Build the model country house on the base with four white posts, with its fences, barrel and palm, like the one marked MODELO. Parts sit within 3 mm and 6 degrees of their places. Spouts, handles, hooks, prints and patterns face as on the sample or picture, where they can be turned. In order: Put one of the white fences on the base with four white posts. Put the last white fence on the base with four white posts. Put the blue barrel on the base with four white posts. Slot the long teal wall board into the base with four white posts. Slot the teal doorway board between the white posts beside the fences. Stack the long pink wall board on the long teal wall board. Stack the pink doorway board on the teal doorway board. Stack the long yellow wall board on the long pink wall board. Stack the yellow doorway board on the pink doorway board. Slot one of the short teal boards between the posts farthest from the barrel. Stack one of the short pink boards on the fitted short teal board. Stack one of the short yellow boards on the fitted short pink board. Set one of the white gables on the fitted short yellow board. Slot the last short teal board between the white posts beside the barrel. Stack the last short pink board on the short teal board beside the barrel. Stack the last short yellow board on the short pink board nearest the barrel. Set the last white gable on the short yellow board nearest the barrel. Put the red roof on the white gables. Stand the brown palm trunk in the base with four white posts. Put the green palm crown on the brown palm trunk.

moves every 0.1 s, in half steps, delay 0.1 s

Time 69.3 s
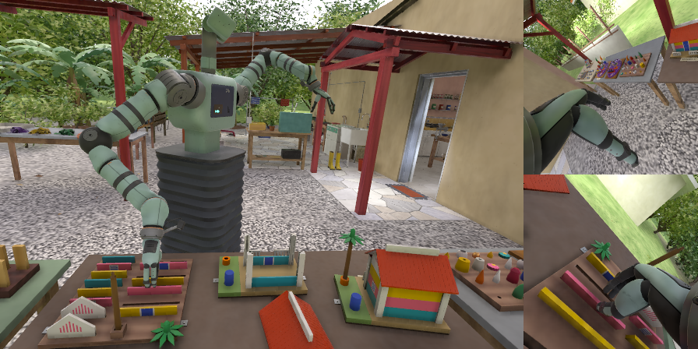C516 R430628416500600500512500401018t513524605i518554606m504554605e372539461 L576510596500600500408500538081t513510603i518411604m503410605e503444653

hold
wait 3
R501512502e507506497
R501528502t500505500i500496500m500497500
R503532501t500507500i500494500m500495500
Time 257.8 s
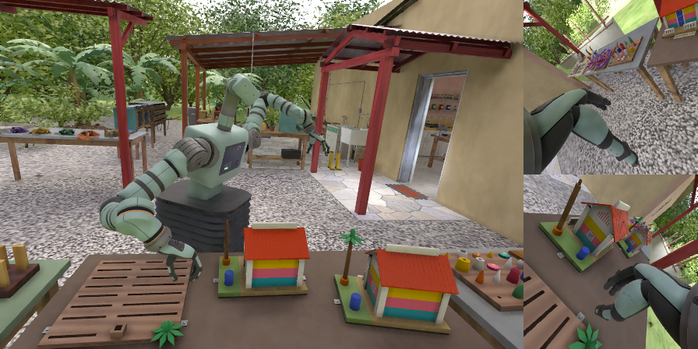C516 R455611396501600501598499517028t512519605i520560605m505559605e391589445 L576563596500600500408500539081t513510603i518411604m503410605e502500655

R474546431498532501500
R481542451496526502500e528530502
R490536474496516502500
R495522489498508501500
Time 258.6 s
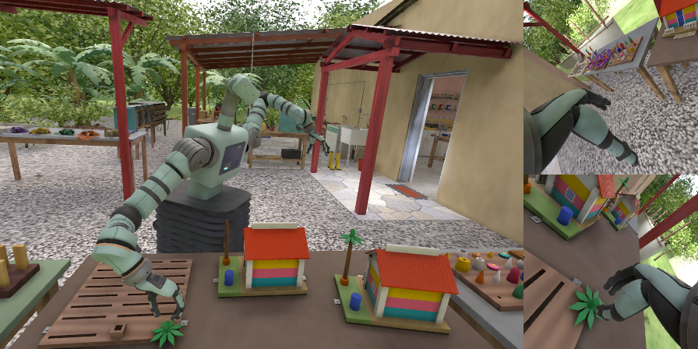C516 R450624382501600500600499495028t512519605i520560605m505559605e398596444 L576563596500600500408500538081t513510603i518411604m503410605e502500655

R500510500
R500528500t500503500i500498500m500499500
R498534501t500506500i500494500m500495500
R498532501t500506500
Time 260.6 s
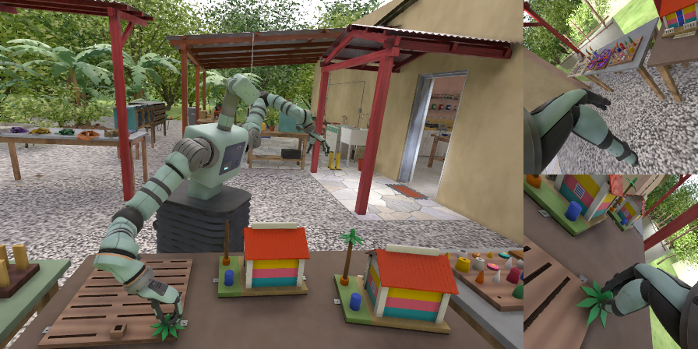C516 R450627383500600499600500502007t512529604i521549606m505548605e400598445 L576563596500600500408500538081t513510603i518411604m503410605e502500655

R523432567500470500500t502510497i499493498m500496498
R527430576500474500500t502511497m500495498
R527428580502476499500t502512497i498492498
R528428582502476499500i498492497
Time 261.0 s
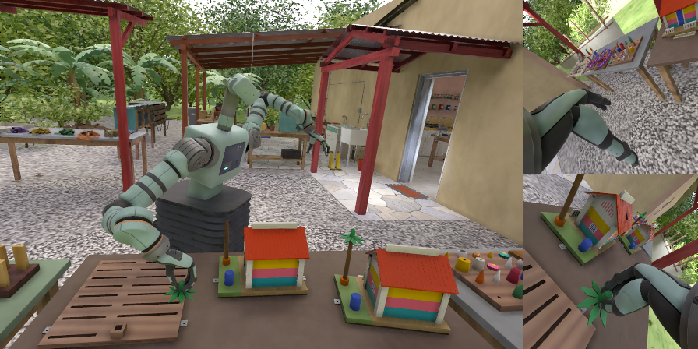C516 R456613397500600499597500523006t512530604i521549606m505547605e393592445 L576563596500600500408500538081t513510603i518411604m503410605e502500655

R528432582502476499500t502512496e483466492
R529434584502474499500e491466486
R531436585502472499500e495460480
R531438585502470499500e499462478
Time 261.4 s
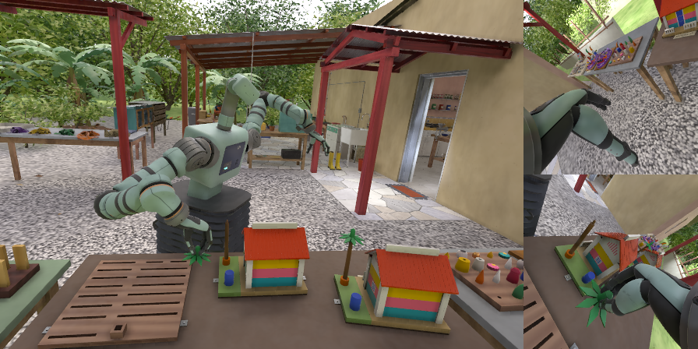C516 R463597418500600498590501543006t512530605i521549606m506547605e388581442 L576563596500600500408500538081t513510603i518411604m503410605e502500655

R530442587502468499500
R529446586502466499500
R527456580504464498500
R525468577502464499500
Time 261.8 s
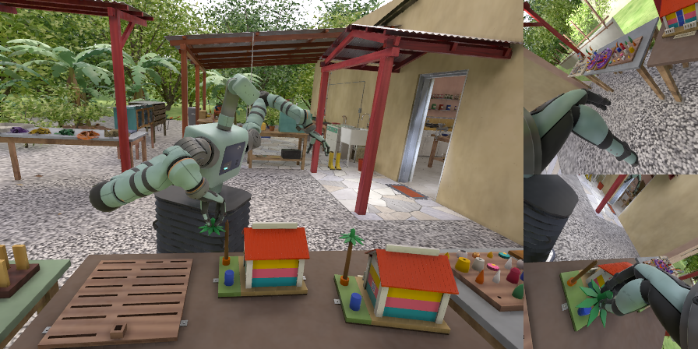C516 R470586436500600499576501565006t512530605i521549606m506547605e391573436 L576563596500600500408500538081t513510603i518411604m503410605e502500655

R528480578502468499500e536484469
R529490579502472499500
R521504563502478499500
R512520539502486499500
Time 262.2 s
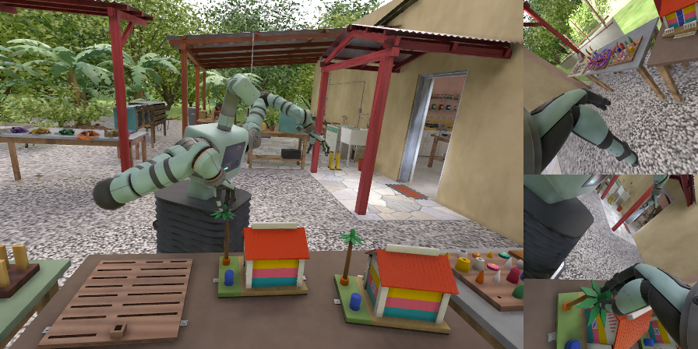C516 R475584450500600499562501579006t512530605i521549606m506547605e396570432 L576563596500600500408500538081t513510603i518411604m503410605e502500655

R505518520502492499500
hold
hold
R499498498505512496500t503512496
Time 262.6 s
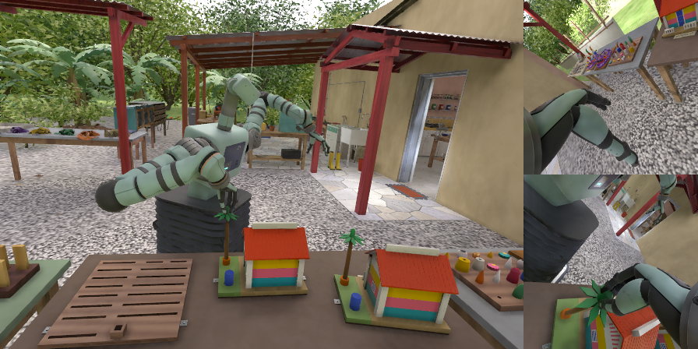C516 R476587454500600500558500582006t512530605i521549606m506547605e398571431 L576563596500600500408500538081t513510603i518411604m503410605e502500655

R501500497509522491500
R498502496509520491500
R496502497506516495500
R499506498504510498500
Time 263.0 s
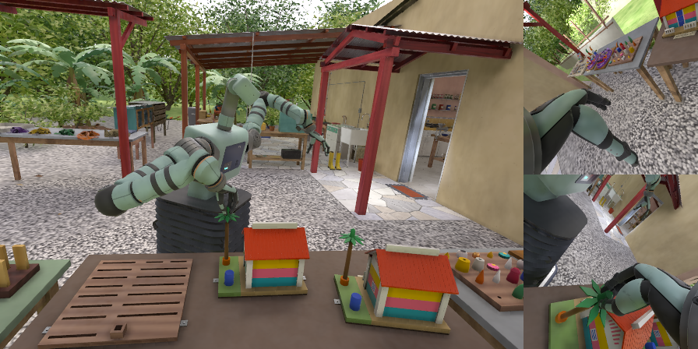C516 R477588453505600505568493573006t512530605i521549606m506547605e395576434 L576563596500600500408500538081t513510603i518411604m503410605e502500655

R500508500
R499510503
R499510503
R498510501
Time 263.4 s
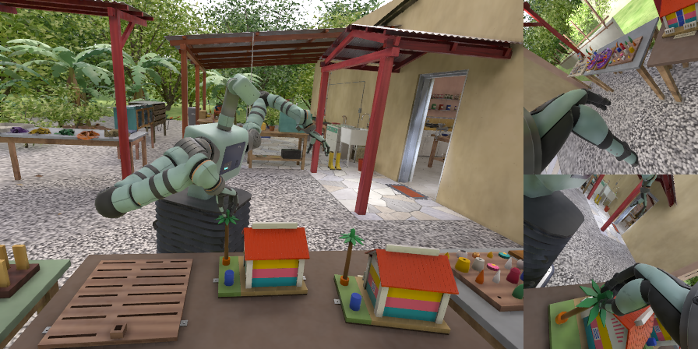C516 R477591453506600506570491571005t512530605i521549606m506547605e394579436 L576563596500600500408500538081t513510603i518411604m503410605e502500655

R498510501
R498508501
hold
hold
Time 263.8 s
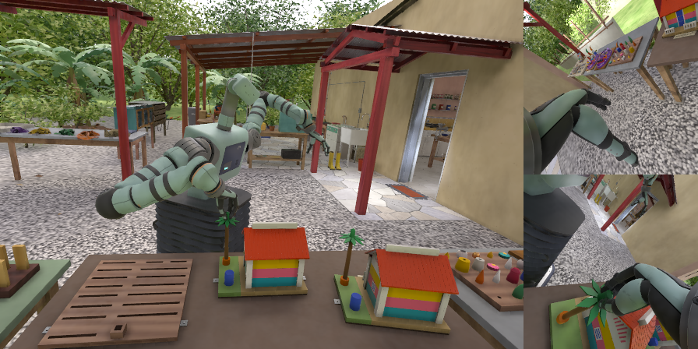C516 R477592453506600506570491571005t512530605i521549606m506547605e394580437 L576563596500600500408500538081t513510603i518411604m503410605e502500655

R498504501
R498508501
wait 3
R499508498
R499512498t503511497i497491497
hold
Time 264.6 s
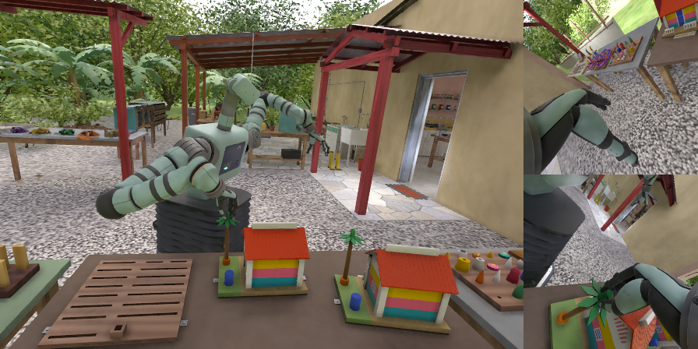C516 R477593454506600506570491571005t513530604i521549606m505546604e394580437 L576563596500600500408500538081t513510603i518411604m503410605e502500655

Rt501512496i497492497
hold
hold
hold
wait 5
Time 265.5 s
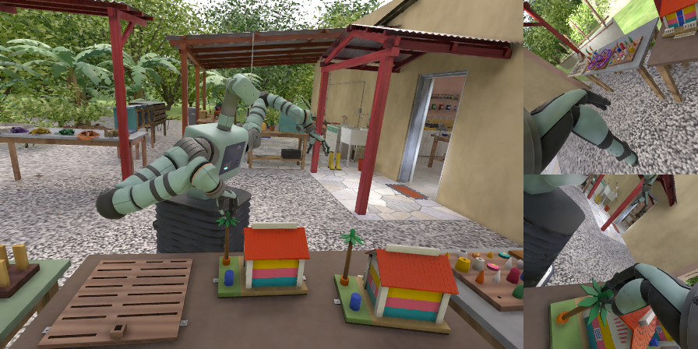C516 R477593454506600506570491571005t513531604i521550606m505547604e394580437 L576563596500600500408500538081t513510603i518411604m503410605e503500655

hold
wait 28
R496504497
R498498496500502500500
hold
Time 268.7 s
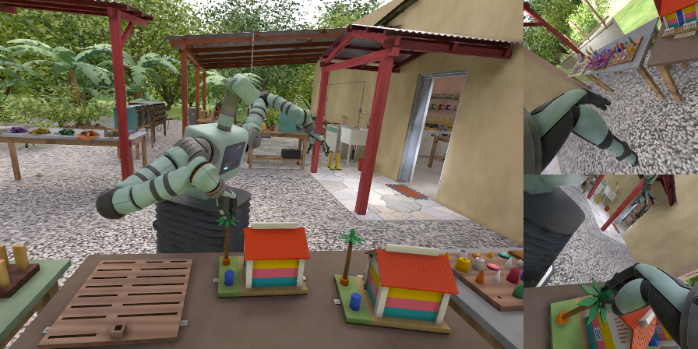C516 R477593454506600506570492571005t513531604i521550606m505547605e394580437 L576563596500600500408500538081t513510603i518411604m503410605e502500655

hold
hold
R498498501
R498498501497498499500t501508497i499493498m500497498
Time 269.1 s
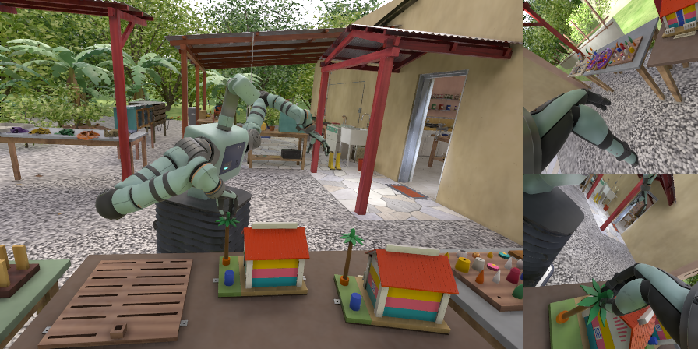C516 R477592453506600506571491570005t512531604i521550606m505547605e394580437 L576563596500600500408500538081t513510603i518411604m503410605e502500655

R498496501t500503499i500498499m500499499
Rt500499500i500501500m500501500
R498494501t500499500i499502500m500502500
R498490501t500498500i499502500m500502500
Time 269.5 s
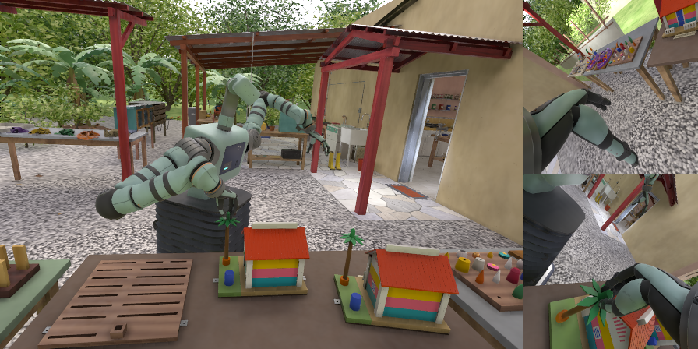C516 R477592453507600505570492571009t512529604i521552606m505548605e394580437 L576563596500600500408500538081t513510603i518411604m503410605e502500655

R498476501t500498500i500502500m500503500e505492491
R498462501t500495500i500505499m500506500e508482485
R498452501t500491500i500508499m500510500
R498448501i499506500
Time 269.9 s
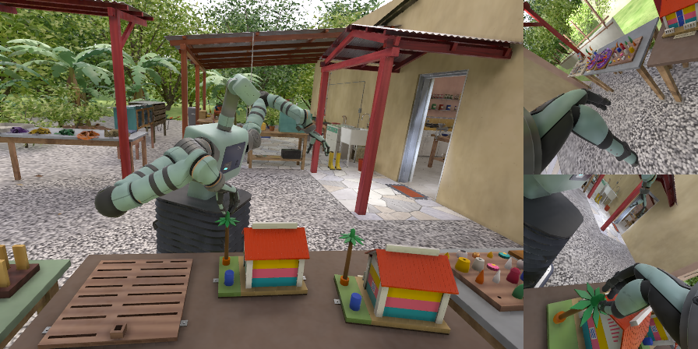C516 R477585453506600505570492571019t512524604i521557605m505554605e395575434 L576563596500600500408500538081t513510603i518411604m503410605e502501655

R498454501
R499462503t501498500
R499476503
R498492501
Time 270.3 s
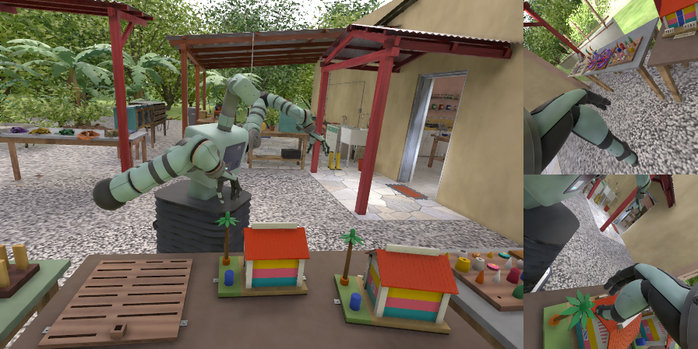C516 R477577453506600505570492571028t512519604i520560606m505559605e396570432 L576563596500600500408500538081t513510603i518411604m503410605e502501655

hold
hold
R490486498500508500500t500497500i500502499m500503500
R481478493499514503500t500492500i500507499m500508500
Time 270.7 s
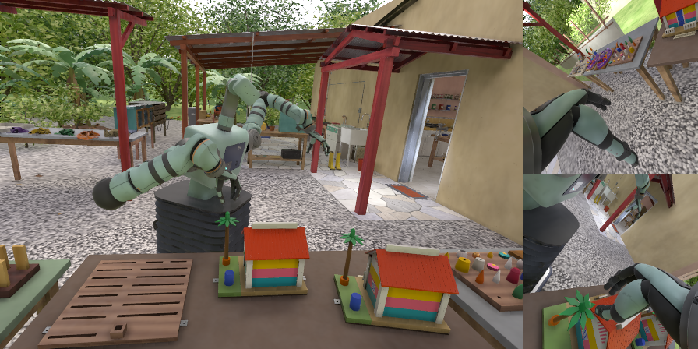C516 R476576453507600505572492569029t513519604i520560606m505560605e395569432 L576563596500600500408500538081t513510603i518411604m503410605e502501655

R462486485499518503500t500487500i500513500m500514501
R442498476497524504500t500486500i500513500m500513500
R429504472498528505500i500509500m500509500
R423506468498528505500t500495500
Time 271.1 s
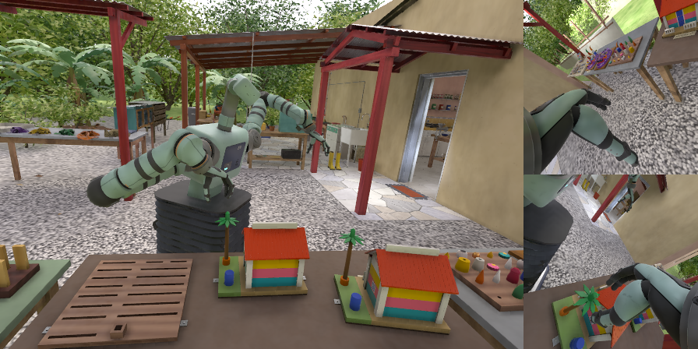C516 R465575448505600503583495556057t513505605i520574605m505574605e385571441 L576563596500600500408500538081t513510603i518411604m503410605e502501655

R422508466496528506500
R427506468496528506500
R442504475498522505500e468506549
R458502482498516505500e480506532
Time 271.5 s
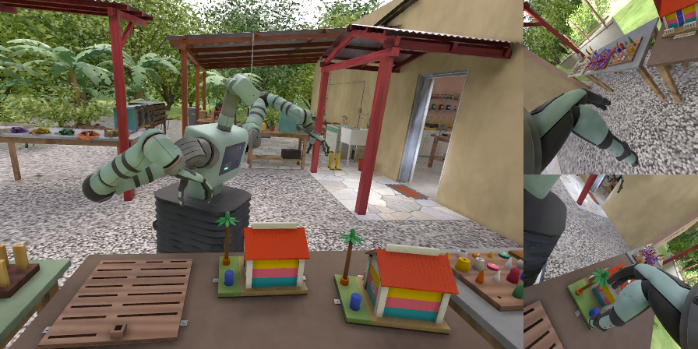C516 R450577441502600500592498538060t513503605i520575605m505575605e374574454 L576563596500600500408500539081t513510603i518411604m503410605e502500655

R478500491
hold
R498498501
R498498501500500500500
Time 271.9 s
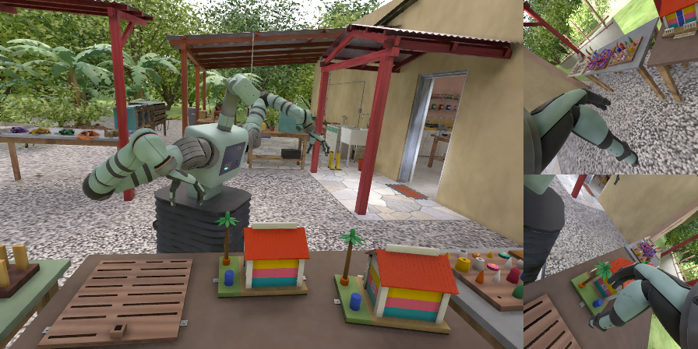C516 R447577439500600500594500535060t513503605i520575605m505575605e373574456 L576563596500600500408500538081t513510603i518411604m503410605e502501655

hold
hold
hold
R499498503
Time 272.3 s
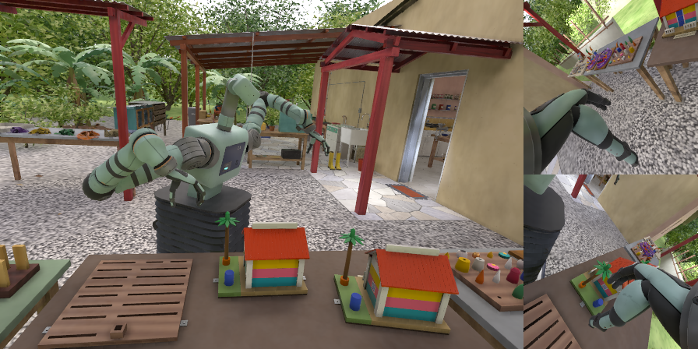C516 R447577439500600500594500535060t513503605i520575605m505575605e373574456 L576563596500600500408500538081t513510603i518411604m503410605e502501655

hold
hold
hold
hold
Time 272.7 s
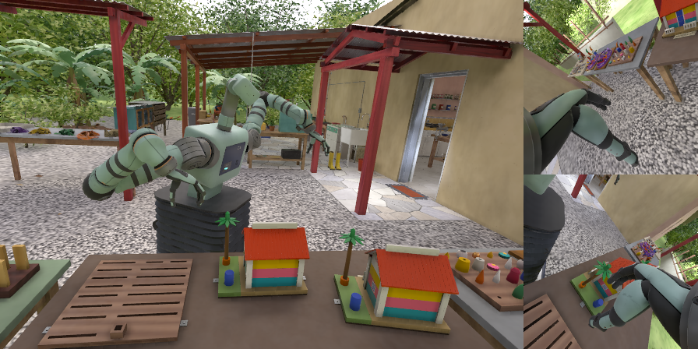C516 R447577440500600500594500535060t513503605i520575605m505575605e373574456 L576563596500600500408500538081t513510603i518411604m503410605e502501655

done
